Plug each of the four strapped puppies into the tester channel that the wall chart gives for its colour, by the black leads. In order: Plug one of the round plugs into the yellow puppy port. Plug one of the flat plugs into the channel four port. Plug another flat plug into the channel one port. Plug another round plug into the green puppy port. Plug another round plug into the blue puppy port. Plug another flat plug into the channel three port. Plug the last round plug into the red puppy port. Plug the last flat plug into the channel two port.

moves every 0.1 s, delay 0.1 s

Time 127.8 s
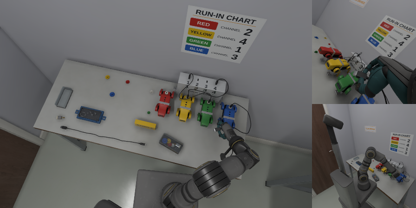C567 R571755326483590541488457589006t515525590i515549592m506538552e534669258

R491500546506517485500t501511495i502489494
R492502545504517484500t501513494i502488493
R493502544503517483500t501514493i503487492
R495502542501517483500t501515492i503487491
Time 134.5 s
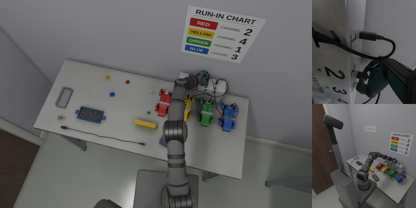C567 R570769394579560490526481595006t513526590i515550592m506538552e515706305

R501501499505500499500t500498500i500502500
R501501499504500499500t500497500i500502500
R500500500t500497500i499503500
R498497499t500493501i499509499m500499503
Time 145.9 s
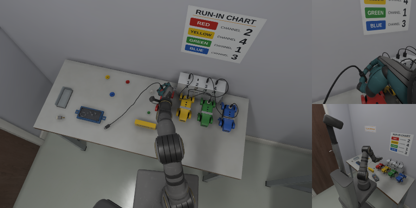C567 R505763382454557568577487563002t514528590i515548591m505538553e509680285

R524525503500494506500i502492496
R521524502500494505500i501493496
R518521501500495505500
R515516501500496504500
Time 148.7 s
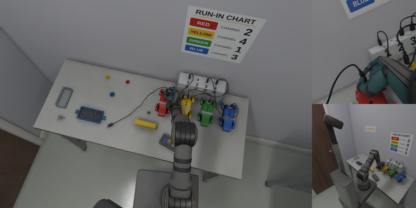C567 R512779385433534566570501571002t514528590i515547591m505538553e523696300

Rt500507497
Rt500509496i502491495
Rt500511495i502490494
Rt501512494i503488493
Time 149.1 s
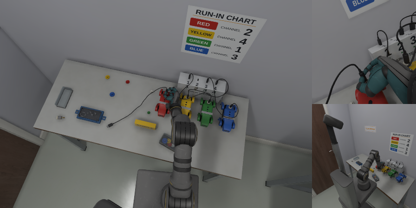C567 R511780385433534566570501571002t515528590i516547591m505538553e523697300

Rt501513493i502487492
Rt501515492i502486491
hold
hold
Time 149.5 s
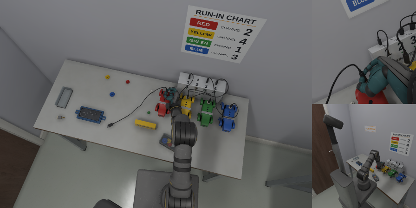C567 R511780385433534566570501571001t514528590i516547592m505538553e523697300

hold
R501501499
R501501498
R501502498
R501504499
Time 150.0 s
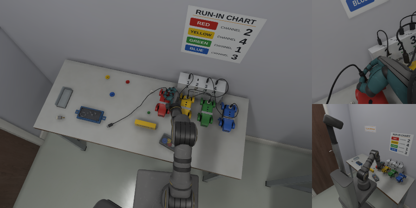C567 R511780385433534566570501571001t514528590i516547592m505538553e523696300

R500507499
R500508499
R500509498
R500510498
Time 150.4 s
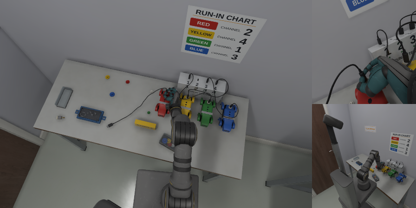C567 R511781384433534566570500571001t514529590i516547592m505538553e523697301

hold
R501507498
hold
R500506498
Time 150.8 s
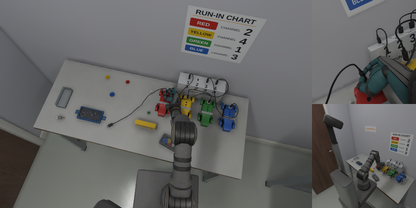C567 R511782384433534566570500571001t515529590i516548592m505538553e523698301

R500504499
R501502499
hold
hold
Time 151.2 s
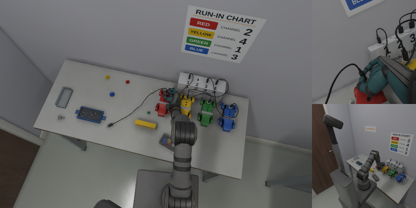C567 R511782384433534566570500571001t515529590i516548592m505538553e523698301

hold
R501500499
R501499499t500510495i502488493
R500499499t500504499i501496498
R500500498t500499500i500501500e496500500
R499501498
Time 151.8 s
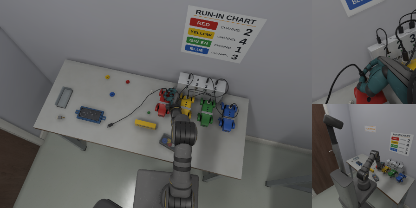C567 R511782384433534566570501571001t514529590i516548592m505538553e523697301

Rt500498500i499502500
R499501499t500497500i499502500
R500500499
R502498497t500493501i499508499m500499503
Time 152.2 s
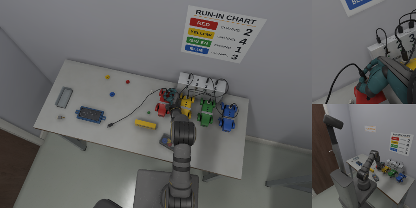C567 R511782384433534566570501571005t514527590i515551593m505538553e522698301

R505496494t500498500i500504499m500499504
R511492488t499493501i499509498m500499506
R515488481t499490500i499510499m500500505
R519483473t498489501i499512500m500500505
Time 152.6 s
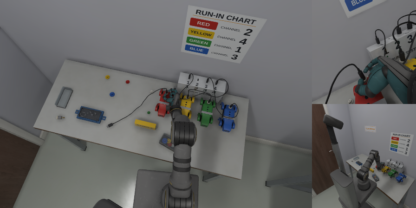C567 R512781382433534566570501571012t514522591i515557592m505537557e522696300

R518479466500499500500t500497500i500499501
R509478464500496498500t500504499
R496479465500493497500i500494500m500500501
R476484470499488495500m500500501
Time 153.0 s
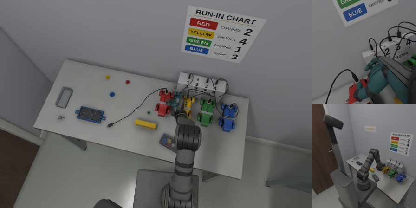C567 R518775372433535565570500572022t513515591i514562592m505536561e525689294

R460489475499484493500
R446494479498481491500
R439497482498479491500
R435498484498478490500
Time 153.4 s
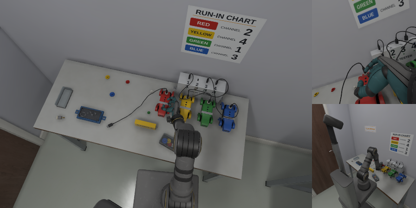C567 R504771362425542552555496583017t513519590i514560592m505536562e521682287

R434498484498478490500
R434498484498478490500e480493490
R434498484498478490500
R434498485498478490500
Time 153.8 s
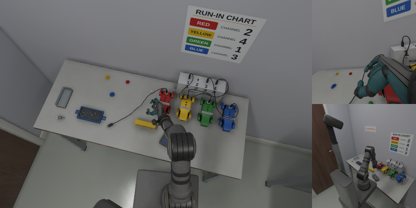C567 R484771357421551534536494593017t513519590i514560592m505536562e517680285

R434500485498478490500
R437506486498479490500
R442514486497479490500
R449527488497478490500
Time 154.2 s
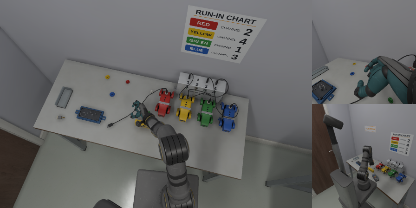C567 R463771352421561513511493599016t513519590i514560592m505536562e511679283

R457537490498478490500
R464548493498479491500
R470553494498481491500e482537530
R477551496498485493500e483538526
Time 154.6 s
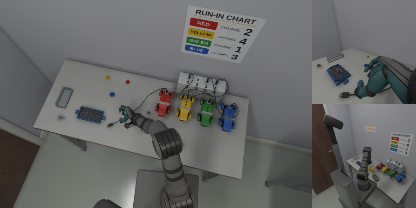C567 R445785348429570490483497598016t513519590i514560592m505536562e505690293

R484546497499489494500
R491535498500493497500
R496525498500496498500
R499514499
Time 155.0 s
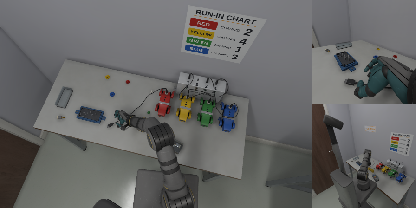C567 R440798346436574480471500596017t513519590i514560592m505536562e501698298

hold
hold
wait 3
R496503499
R490507498
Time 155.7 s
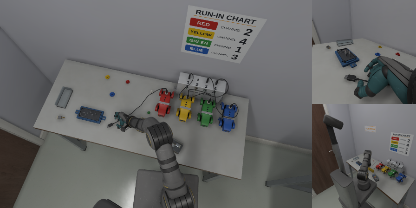C567 R440802346437574479469500595017t513519590i514560592m505536562e500701300

R483512496500501500500
R480515495500502500500
R481515495
R485515497
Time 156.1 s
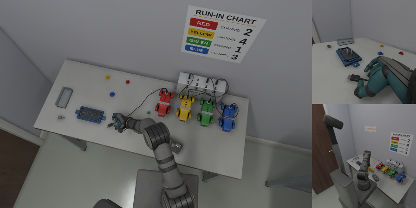C567 R435805345436574480470500595017t513519590i514560592m505536562e497704300

R491512498
R495509499i500497500
R498506499t501502501i501495500
R500504500i501495500
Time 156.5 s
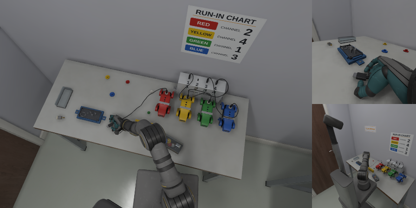C567 R431810344436575480471500596016t513519590i514560592m505536562e494708301

Rt501503500i501495500
Rt500504500i501495500
Ri500495500
Rt499503500i500495500
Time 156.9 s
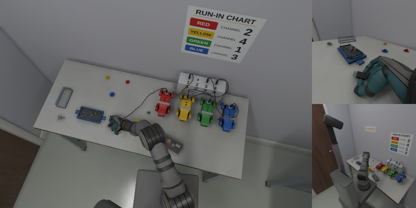C567 R431810345436575481471500596011t515522590i515553591m505536561e494708301

Rt499503500i500495500
Rt499504500i500501500
Rt500503498i501497498m500500501
Rt500507497i501493496m500500498
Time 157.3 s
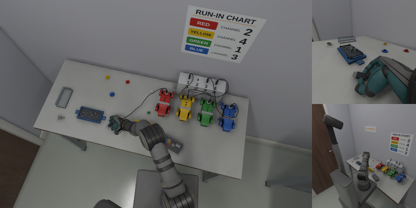C567 R431810345436575481471499596006t515524591i515550592m505536561e494708301

R500501499t500511495i502488494
R501499499m500500497
R501495499t500512495i502488495m500500497
R501490499
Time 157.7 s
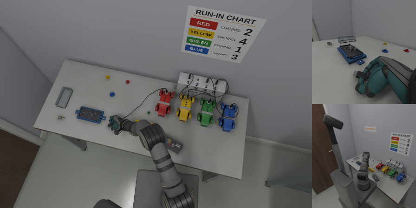C567 R431810345436575481471500596005t515525590i515549591m506536559e494708301

R501481500t501510495i502490495m500500497
R501474500t500506497i501494497
R501471500t500505497i501495497m500500498
R501473500m500500498
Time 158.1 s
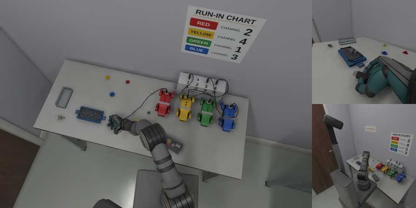C567 R431806344436575481471500596005t515525591i515549592m506536555e495704299

R501481500t500505498m500501498
hold
hold
hold
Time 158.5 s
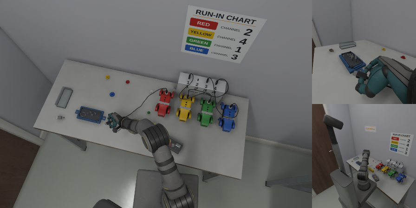C567 R431799344436575481471500596005t515525591i515549592m506537553e497699297

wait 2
R503490501503502500500t500506497i501493497e495491492
R506479502506504499500
R509464503511506498500
R512454504515508497500
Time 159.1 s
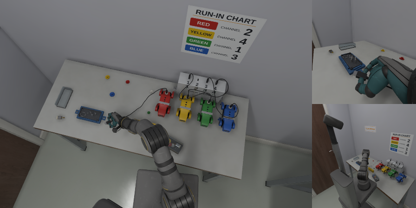C567 R431796345436575484472498596005t515525591i515549592m506537553e496697295

R515444505518510496500
R517438506520512495500t500508496i502492495
R518436506520513494500t500510496i502490495
R519436507519513493500t500511495i502489494
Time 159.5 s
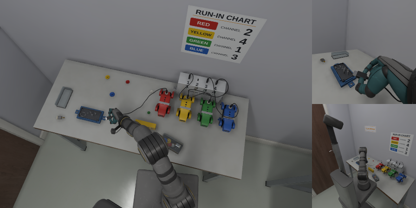C567 R435780347439579504482481596005t515525590i515549592m506537553e495684283

R521437508518514492500t501513494i502488493
R522438508517515490500t501514493i503487492
R524439509516516489500t501515492i503486491
R525441510515516489500t501516492i503485491
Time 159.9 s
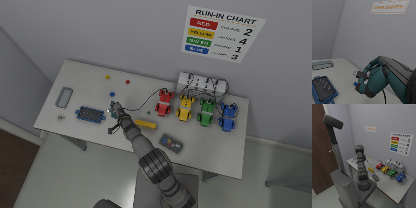C567 R442759350449580530494462592005t515525591i515549592m506537553e497674268

R529447513514517489500
R533454516512517488500
R541464519510518487500
R547472522508519487500
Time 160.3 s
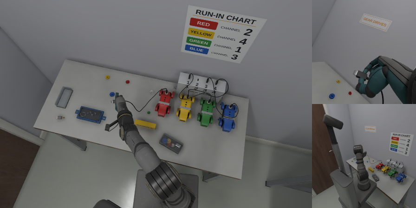C567 R452741354467579551505447585005t515526591i515549592m506537553e503669258

R554480524506520486500
R557485526505521486500
R560488526503521486500
R561490525502520486500
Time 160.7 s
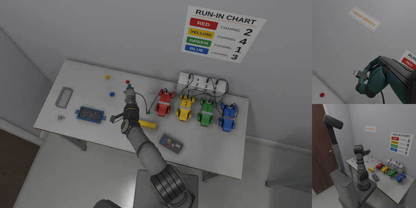C567 R471732363495578562515439578005t515526591i515549592m506537553e505669257

R563491522501520485500
R564493520500519485500e493503507
R566496517498518484500
R565498514495517484500
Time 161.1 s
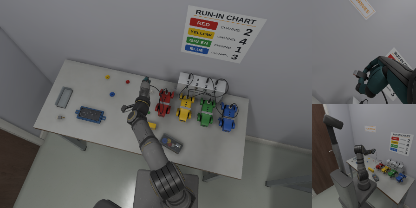C567 R490730369518576562521436574005t515526591i515549592m506537553e505669259

R565502513492516484500
R564505512490515485500
R560510512487513487500
R558513513484512488500t502514493i503487492
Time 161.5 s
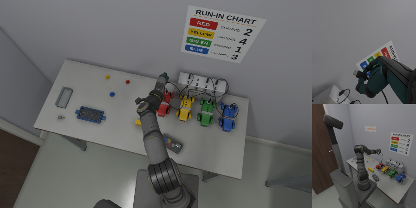C567 R512730373542575550523437575005t515526591i515549592m506537553e503671263

R555517514482511489500t502513494i503488493
R553520516481510489500t502514493i503487492
R551525519480509490500t502515492i503486491
R549530522479508490500t501516492i503485491
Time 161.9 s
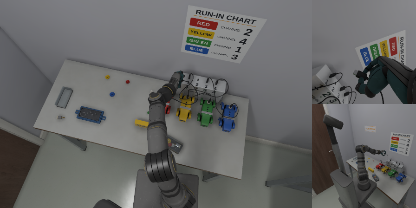C567 R531735376558576529526449582005t515525591i515549592m506537553e500674271

R547536527478506490500
R545540530478505491500t502516492
R541543531480504492500
R536543530483503494500
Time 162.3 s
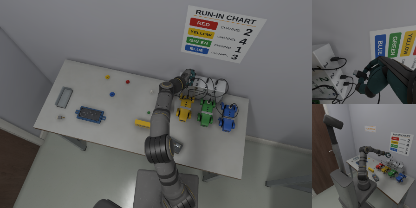C567 R547746384568573505529468590005t515525591i516549592m506537553e500684286

R528540527487502495500
R521535523491501497500
R513527517
R507519512
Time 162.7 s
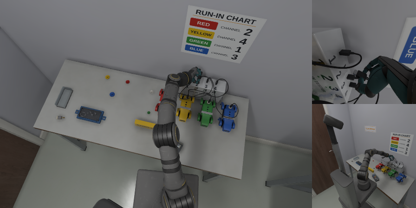C567 R558761393572568489531483594005t516525591i516549592m506537553e508701302

R503511506t501514493i502487492
R501505503t500510496i501491495m500501499
Rt501508497i501493496
hold
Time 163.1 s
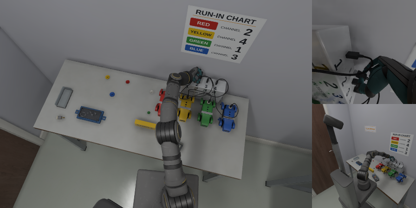C567 R559765395572568489530484594005t515525591i515549592m506538553e509704304

hold
hold
R501501501
R502503503
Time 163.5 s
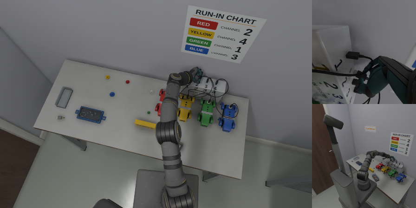C567 R559765395572568489530484594006t516525591i516549592m506538552e509704304

R502505503
R502506502
R501506500e496505502
R501506500
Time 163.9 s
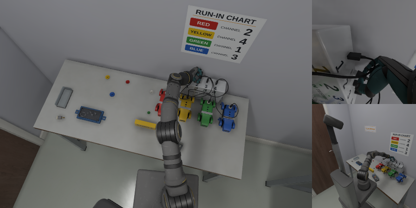C567 R560766396572568489530484594006t516525591i516549592m506538552e509706304

R500505500
R500505500
R498504500t499509496i501492496
R496503500t500510496i502490495
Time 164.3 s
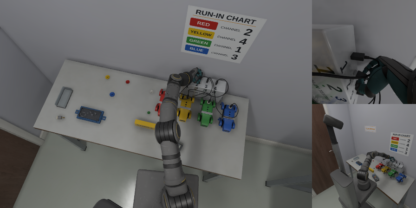C567 R560768396572568489530483594006t516525591i516549592m506538552e508707305

R493504501t501511495i502489494
R492505501t501513494i502487493
R494506501t502514493i500486491
Rt502515492i500484490
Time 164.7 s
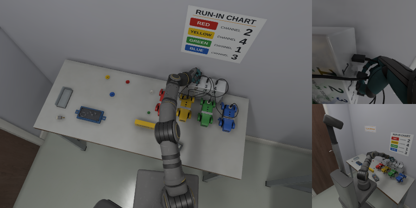C567 R558768396572568489530483594005t513526590i517549593m506538552e508708305

Rt503516492i503484489
hold
hold
hold
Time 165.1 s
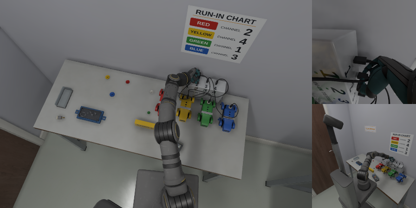C567 R558769397572568489530483594005t512526590i515550593m506538552e508708305

hold
R500504500500500501500
R500506500500500503500t504518490i504481487
R501508500500500506500t504519490
R501510500500500508500
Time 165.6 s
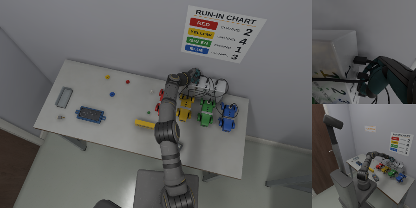C567 R558769397571569489531483594005t512526590i515550593m506538552e508708305

R501510500501500510500t505519490i505480486
R501509499501500510500i504480486
R500508500
R499508500499500502500
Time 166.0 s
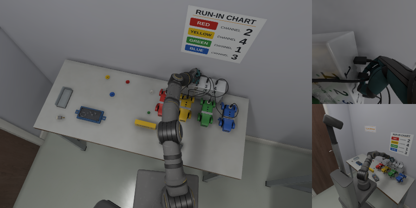C567 R558770397563577491532485593005t511527590i515550593m506539552e511706305

hold
R499508500
R500506500
R500505501
R500504501
hold
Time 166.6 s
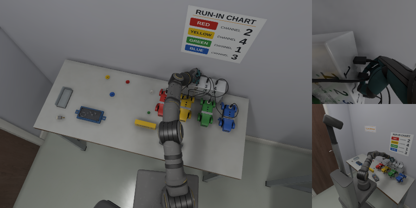C567 R558770397564577490532485593005t511527590i515550593m506539552e511706305

hold
R500506501
hold
R500508501
hold
R500509500
hold
R499510500
R498510501
R499510501
hold
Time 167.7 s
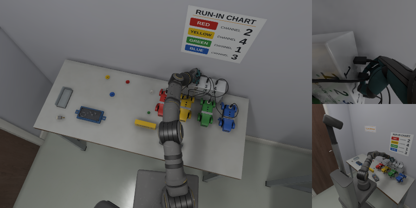C567 R558771397564576490532485593005t511527590i515550593m506539552e511706305

R500508501
R500506502
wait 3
R500503502
R499500501500500500500t504515493i503484490
R498500501502500500500t501505498i501494497
